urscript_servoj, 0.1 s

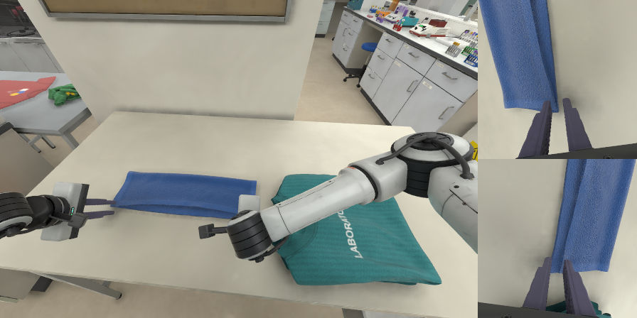R joints 78 13 -112 117 -141 88 28, 411 -26 848, 53 -4 -85, 84 -7 53, 20. L joints 75 87 -107 117 -133 37 -42, 447 406 848, 53 -4 -85, -85 6 -53, 20. Torso joints 401. Base. Head 0 46. Camera 151 0 1371, 70 0 -72, 0 -100 0
servoj([1.3675, 0.2312, -1.9479, 2.0349, -2.4623, 1.5353, 0.4872]) # right
rq_move(215) # right
servoj([1.3132, 1.5188, -1.8681, 2.0503, -2.3235, 0.6502, -0.7338]) # left
rq_move(216) # left
set_torso([0.401])
set_base([0.000, 0.000, 0.0000])
set_head([-0.0003, 0.8006])

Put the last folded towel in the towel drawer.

servoj([1.3595, 0.2202, -1.9509, 2.0549, -2.4678, 1.5606, 0.5103]) # right
servoj([1.3029, 1.5447, -1.8702, 2.0782, -2.3441, 0.6464, -0.7229]) # left
set_base([0.000, 0.000, -0.0001])
